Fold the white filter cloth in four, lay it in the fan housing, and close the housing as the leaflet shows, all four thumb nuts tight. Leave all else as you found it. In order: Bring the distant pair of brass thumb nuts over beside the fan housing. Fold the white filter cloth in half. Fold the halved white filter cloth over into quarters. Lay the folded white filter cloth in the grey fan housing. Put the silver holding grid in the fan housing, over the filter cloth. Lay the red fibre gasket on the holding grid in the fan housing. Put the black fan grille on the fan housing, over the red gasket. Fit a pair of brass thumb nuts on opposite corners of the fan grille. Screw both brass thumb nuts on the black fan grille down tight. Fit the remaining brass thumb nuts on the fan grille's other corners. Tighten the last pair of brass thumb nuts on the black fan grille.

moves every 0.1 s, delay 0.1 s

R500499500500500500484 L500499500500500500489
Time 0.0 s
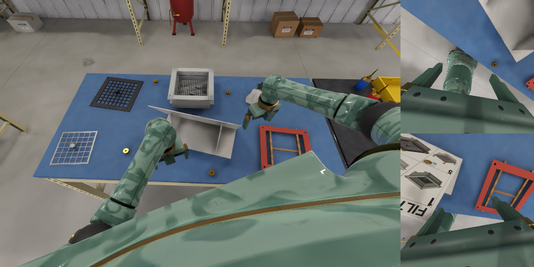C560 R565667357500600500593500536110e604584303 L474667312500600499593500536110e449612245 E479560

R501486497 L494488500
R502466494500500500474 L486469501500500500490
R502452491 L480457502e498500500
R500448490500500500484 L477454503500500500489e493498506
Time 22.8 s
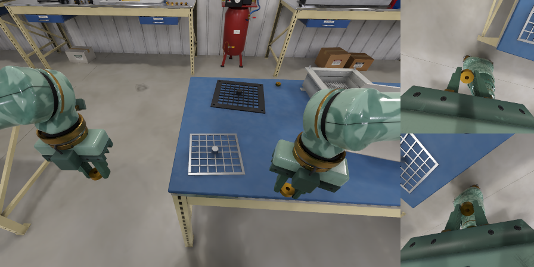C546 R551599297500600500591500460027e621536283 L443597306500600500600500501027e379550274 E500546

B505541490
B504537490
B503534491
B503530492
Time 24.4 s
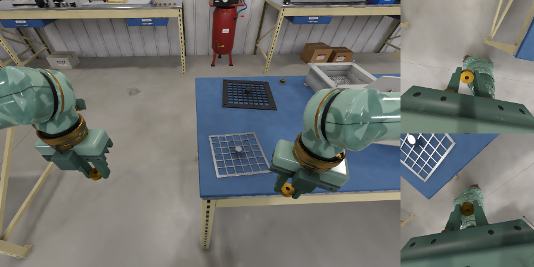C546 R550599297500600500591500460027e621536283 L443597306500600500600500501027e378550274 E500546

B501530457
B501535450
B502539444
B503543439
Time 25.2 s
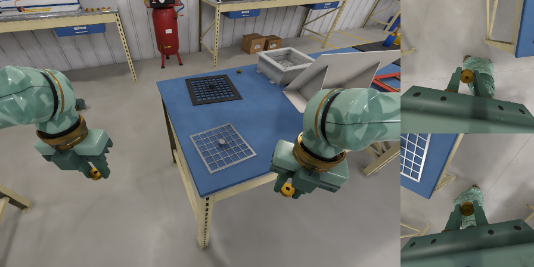C546 R550599297500600500591500460027e621536283 L443597306500600500600500501027e378550274 E500546

B504556420
B504558417
B504559415
B505560414
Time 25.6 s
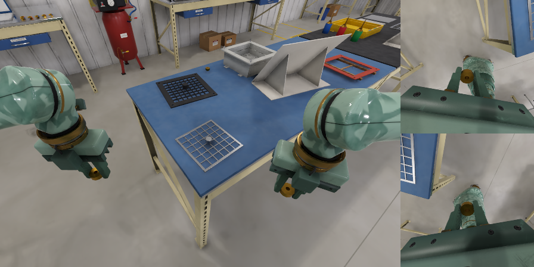C546 R550599297500600500591500460027e621536283 L443597306500600500600500501027e378550274 E500546

B505560414
B505560414
B505560414
B505560415
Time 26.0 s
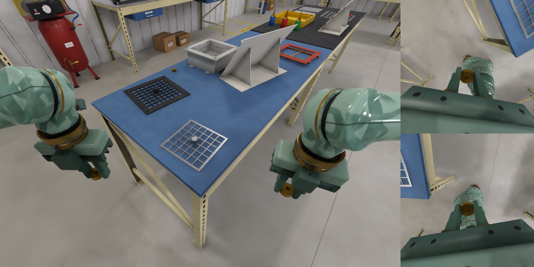C546 R550599297500600501591500460027e621536283 L443597306500600500600500501027e378550274 E500546

B504558416
B504556419
B504554422
B504552426
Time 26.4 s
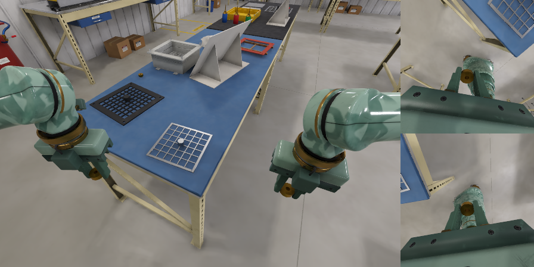C546 R550599297500600501591500460027e621536283 L443597306500600500600500501027e378550274 E500546

B503549429
B502546434
B502543439
B502539444
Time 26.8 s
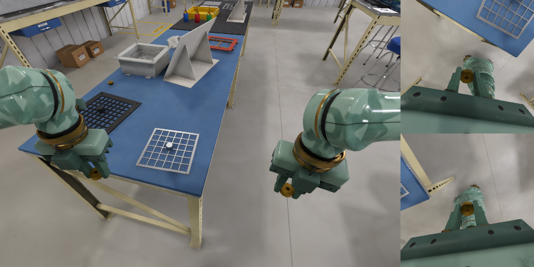C546 R550599297500600501591500460027e621536283 L443597306500600500600500501027e378550274 E500546

B502535450
B501531456
B501526463
B501521470
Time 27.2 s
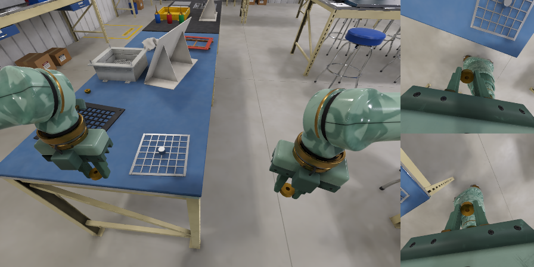C546 R550599297500600500591500460027e621536283 L443597306500600500600500501027e379550274 E500546

B501516476
B500512483
B500507490
hold
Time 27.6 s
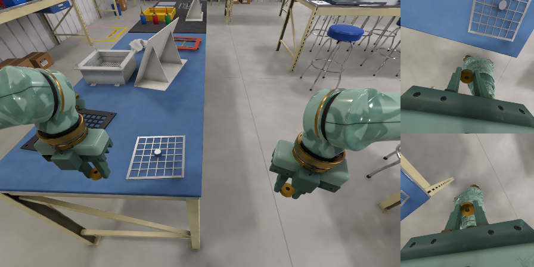C546 R550599297500600500591500460027e621536283 L443597306500600500600500501027e379550274 E500546

B500503500
B500507501
B500512500
B500517500
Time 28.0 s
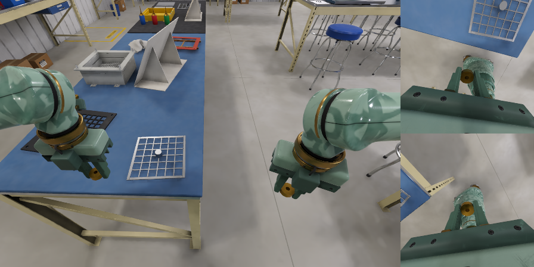C546 R550599297500600500591500460027e621536283 L443597306500600500600500501027e378550274 E500546

B500521500
B500525500
B500529500
B500534500
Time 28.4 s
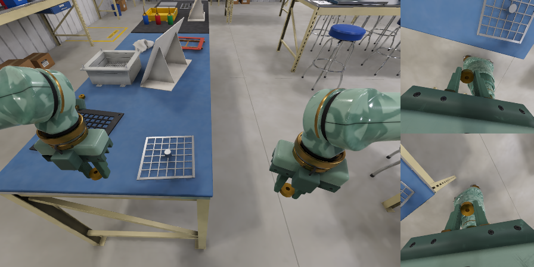C546 R550599297500600500591500460027e621536283 L443597306500600500600500501027e378550274 E500546

B500538500
B500541500
B500544500
B500547500
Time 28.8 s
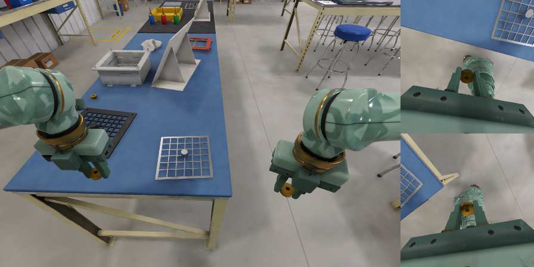C546 R550599297500600500591500460027e621536283 L443597306500600500600500501027e378550274 E500546

B500550500
B500553500
B500556500
B500558500
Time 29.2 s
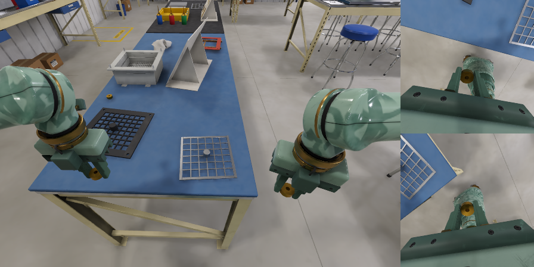C546 R550599297500600500591500460027e621536283 L443597306500600500600500501027e378550274 E500546

B500560500
B500561500
B500563500
B500563500
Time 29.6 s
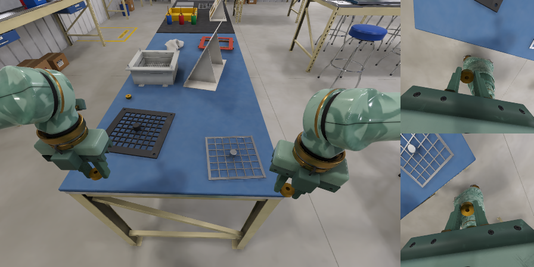C546 R550599297500600500591500460027e621536283 L443597306500600500600500501027e378550274 E500546

B500564500
B500564500
B500564500
B500564501
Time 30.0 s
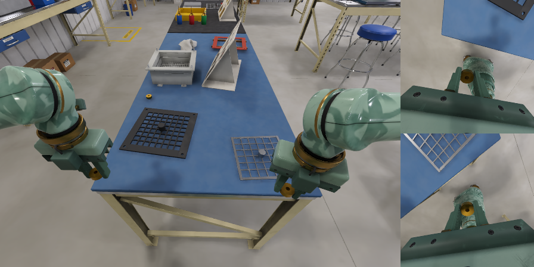C546 R550599297500600500591500460027e621536283 L443597306500600500600500501027e378550274 E500546

B500564501
B500563500
B500562500
B500560500
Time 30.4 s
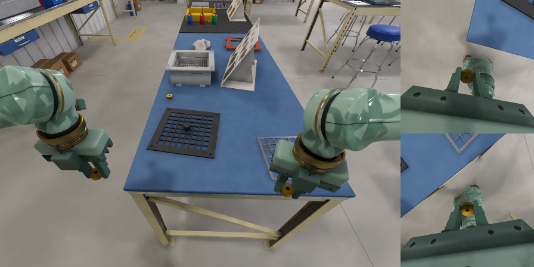C546 R550599297500600500591500460027e621536283 L443597306500600500600500501027e379550274 E500546

B500558500
B500555500
B500553500
B500551500
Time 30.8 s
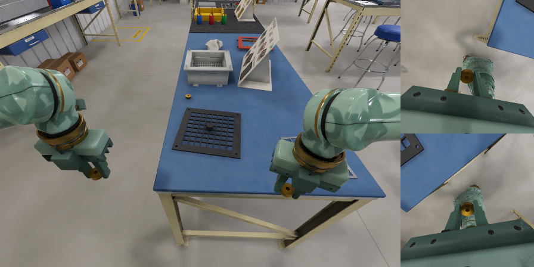C546 R550599297500600500591500460027e621536283 L443597306500600500600500501027e378550274 E500546

B500547500
B500544500
B500541500
B500537500
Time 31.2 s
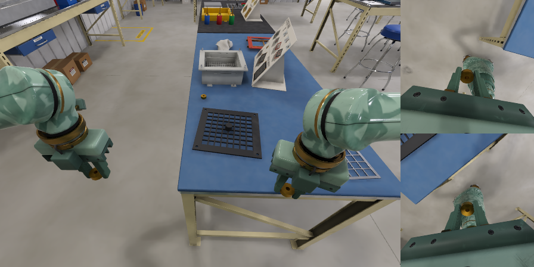C546 R550599297500600500591500460027e621536283 L443597306500600500600500501027e378550274 E500546

B499533500
B500529500
B500525500
B500521500
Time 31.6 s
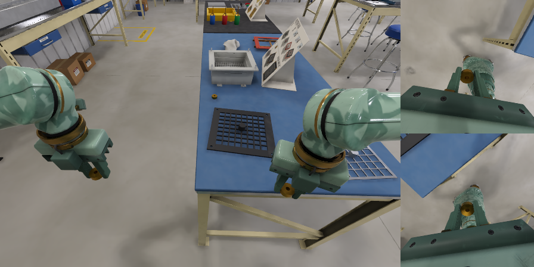C546 R550599297500600500591500460027e621536283 L443597306500600500600500501027e379550274 E500546

B500517500
B500512500
B500507500
hold
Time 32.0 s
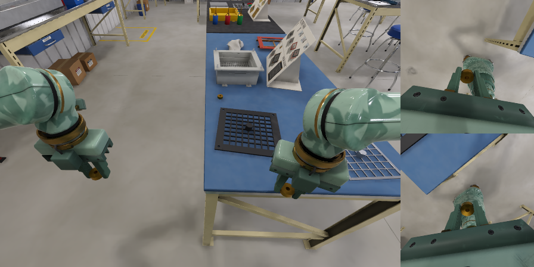C546 R551599297501600500591500460027e621536283 L443597306500600500600500501027e379550274 E500546

B500503497
B500507491
B500512483
B500517476
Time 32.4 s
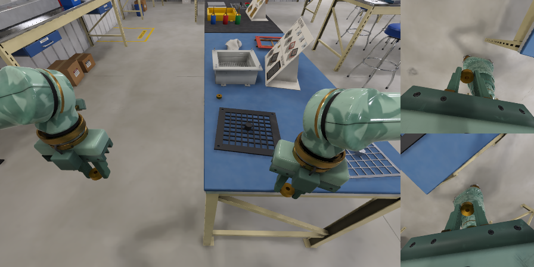C546 R550599297500600500591500460027e621536283 L443597306500600500600500501027e378550274 E500546

B501522469
B501526463
B501530457
B501534451
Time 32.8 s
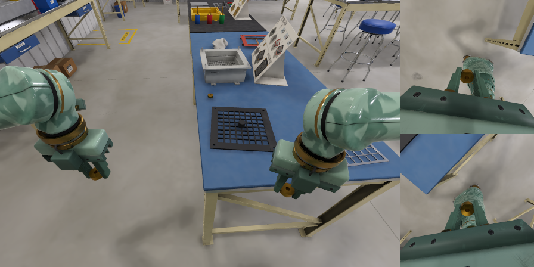C546 R550599297500600500591500460027e621536283 L443597306500600500600500501027e378550274 E500546

B502539444
B503543439
B503546435
B503549430
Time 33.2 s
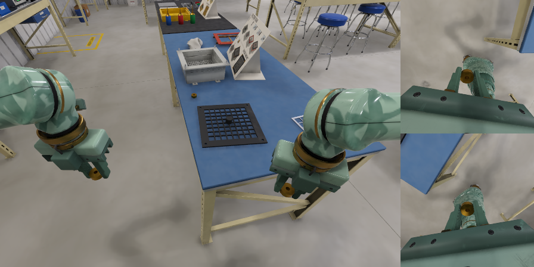C546 R550599297500600500591500460027e621536283 L443597306500600500600500501027e378550274 E500546

B503552426
B504554422
B504556419
B504558417
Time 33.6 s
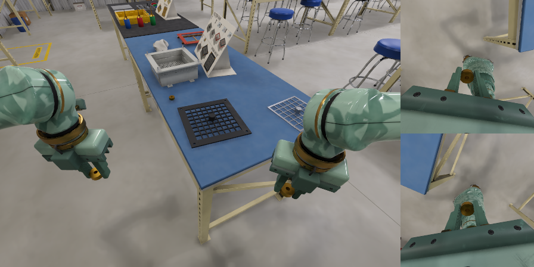C546 R550599297500600501591500460027e621536283 L443597306500600500600500501027e378550274 E500546

B505560416
B505560415
B505561413
B505561413
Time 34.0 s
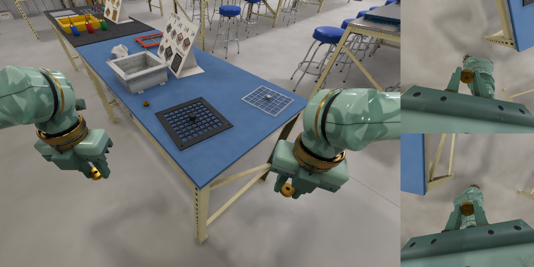C546 R550599297500600500591500460027e621536283 L443597306500600500600500501027e378550274 E500546

B505560414
B504559415
B504558416
B504557418
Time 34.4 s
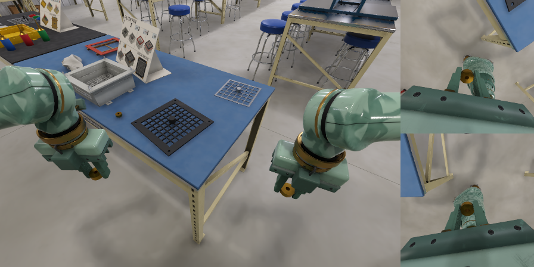C546 R550599297500600501591500460027e621536283 L443597306500600500600500501027e378550274 E500546

B504555422
B504552426
B504550429
B503547433
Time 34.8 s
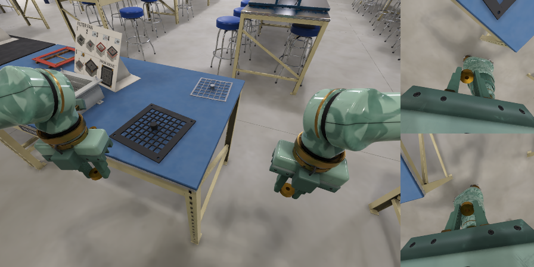C546 R550599297500600501591500460027e621536283 L443597306500600500600500501027e379550274 E500546

B502543438
B502540443
B502536449
B501532455
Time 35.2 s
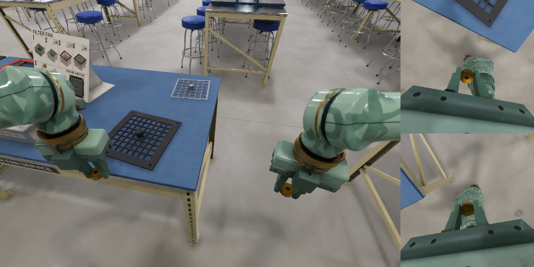C546 R550599297500600501591500460027e621536283 L443597306500600500600500501027e379550274 E500546

B501527461
B501523467
B500518474
B500513481
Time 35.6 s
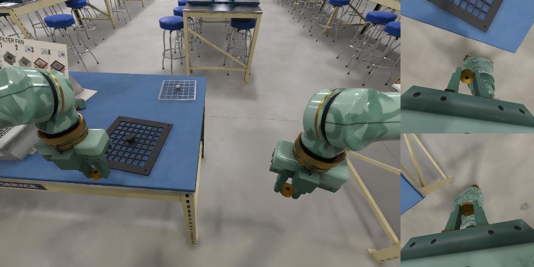C546 R550599297500600500591500460027e621536283 L443597306500600500600500501027e379550274 E500546

B500508489
hold
B500503499
B501507500
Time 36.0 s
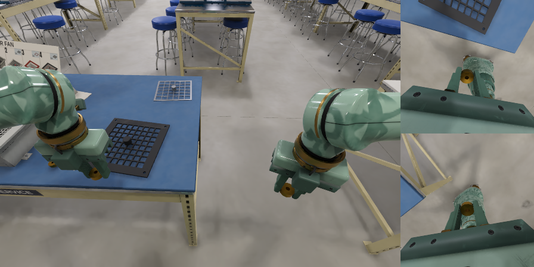C546 R550599297500600500591500460027e621536283 L443597306500600500600500501027e378550274 E500546

B502513500
B503518500
B504523500
B505529500
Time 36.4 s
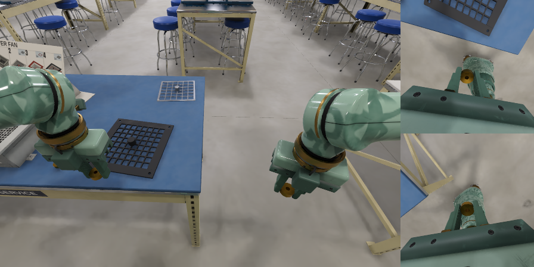C546 R550599297500600500591500460027e621536283 L443597306500600500600500501027e378550274 E500546

B505534500
B506538499
B507542499
B507547500
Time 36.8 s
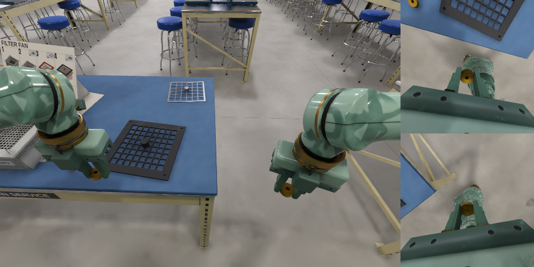C546 R550599297500600500591500460027e621536283 L443597306500600500600500501027e378550274 E500546

B508551500
B509554500
B509557500
B509560500
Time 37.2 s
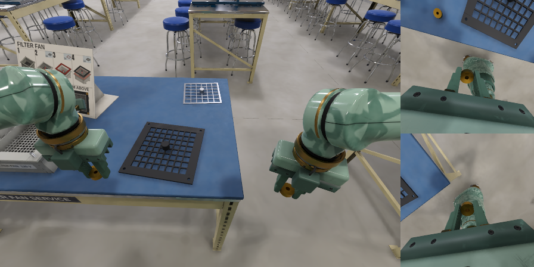C546 R550599297500600500591500460027e621536283 L443597306500600500600500501027e378550274 E500546

B510563499
B510566499
B511568500
B511569500
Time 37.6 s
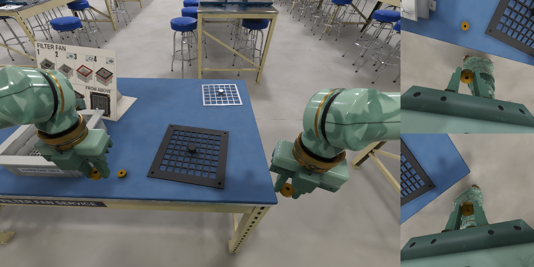C546 R550599297500600500591500460027e621536283 L443597306500600500600500501027e378550274 E500546

B511569500
B511570499
B511571499
B511571499
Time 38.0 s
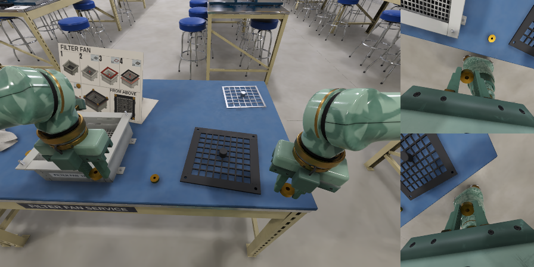C546 R550599297500600500591500460027e621536283 L443597306500600500600500501027e378550274 E500546

B511571500
B511569500
B511567500
B510565500
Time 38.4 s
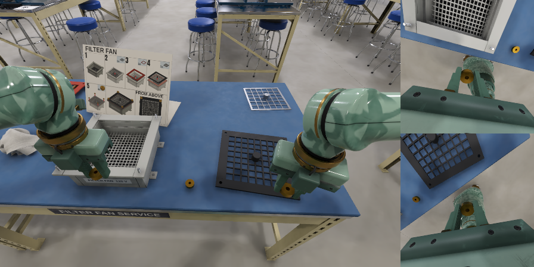C546 R550599297500600500591500460027e621536283 L443597306500600500600500501027e379550274 E500546

B510564500
B510561499
B509558499
B508555500
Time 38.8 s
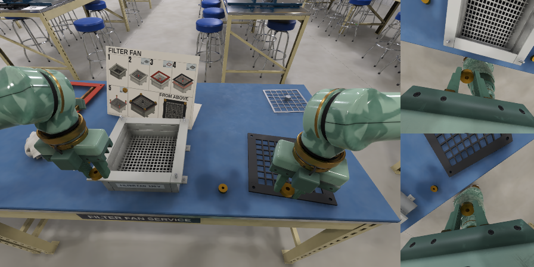C546 R550599297500600500591500460027e621536283 L443597306500600500600500501027e379550274 E500546

B508551500
B508547500
B507543500
B506538500
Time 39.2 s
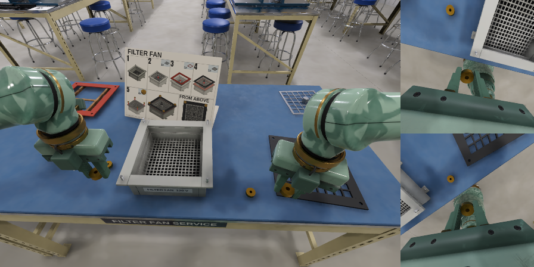C546 R550599297500600500591500460027e621536283 L443597306500600500600500501027e379550274 E500546

B505533499
B504528499
B504524500
B503519500
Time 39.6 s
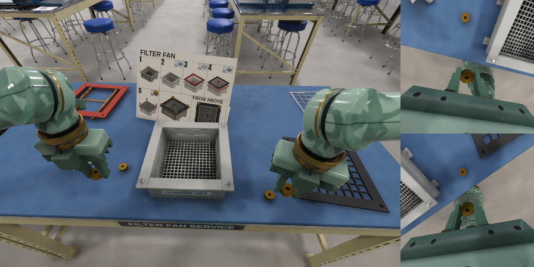C546 R550599297500600500591500460027e621536283 L443597306500600500600500501027e379550274 E500546

B502513500
B501508500
hold
hold
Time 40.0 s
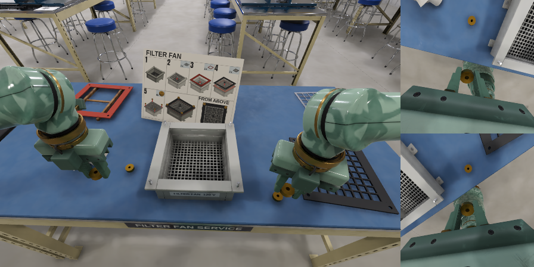C546 R550599297500600500591500460027e621536283 L443597306500600500600500501027e379550274 E500546

hold
hold
hold
R505503521500495500500 L497514503
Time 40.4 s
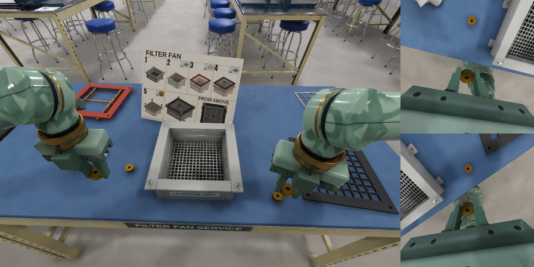C546 R550599297500600500591500460027e621536283 L443597306500600500600500501027e378550274 E500546

R511508543500489500500 L494528506500501500500
R514510554500487500500 L492534508
R514510554500487500500 L492533507500501500500
R514510552501486500500 L493533506501501500500
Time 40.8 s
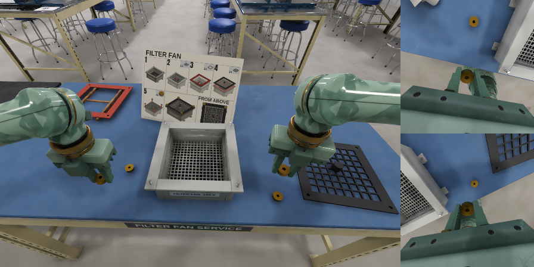C546 R555603316500600499597500475027e620541285 L440610309500600499600500499027e378557272 E500546

R513512550501486500500 L494533505501501500500
R511518544501487500500 L495534505
R509525536501488500500 L496536504500502500500
R506534524501492500500 L498535502
